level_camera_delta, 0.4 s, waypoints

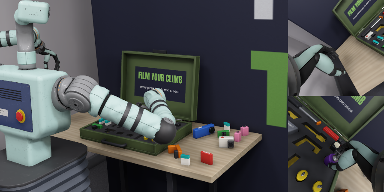R 34 709 1850, -12 99 10, 59 -1 81, 27, tips 12 18 104, 17 59 106, 3 57 105. L -466 469 2095, 0 100 0, -59 0 -81, 44, tips 13 -11 105, 18 -68 106, 3 -68 106. Base. Camera 780, -2 29 96, 100 6 0

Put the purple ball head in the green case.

R496513504491500488485t501516496i500489497m500495498 L500500501500500500501t500500500i500500500m500500500 B500500500
